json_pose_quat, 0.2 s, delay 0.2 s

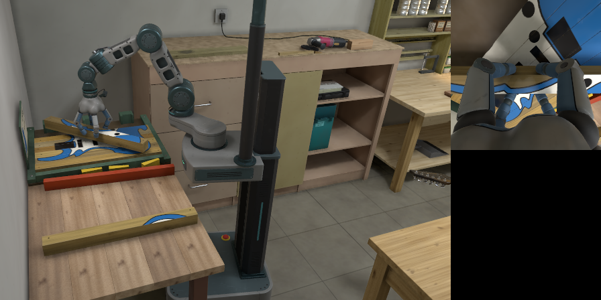R 543 -145 930, 0 0 -100, -26 96 0, 61, tips 0 -39 156, 39 0 157, 0 41 157, -41 0 157. Base. Camera 286 1529 1770, -17 -86 -49, -99 16 6
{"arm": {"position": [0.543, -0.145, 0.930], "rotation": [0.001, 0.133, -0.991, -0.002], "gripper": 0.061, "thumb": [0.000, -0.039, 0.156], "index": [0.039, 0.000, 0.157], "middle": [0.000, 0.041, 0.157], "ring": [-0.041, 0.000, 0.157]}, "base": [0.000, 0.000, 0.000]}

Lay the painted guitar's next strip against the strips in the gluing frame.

{"arm": {"position": [0.567, -0.237, 0.930], "rotation": [0.001, 0.371, -0.929, 0.000], "gripper": 0.046, "thumb": [0.000, -0.014, 0.146], "index": [0.000, 0.000, 0.138], "middle": [0.000, 0.003, 0.139], "ring": [-0.002, 0.000, 0.139]}}
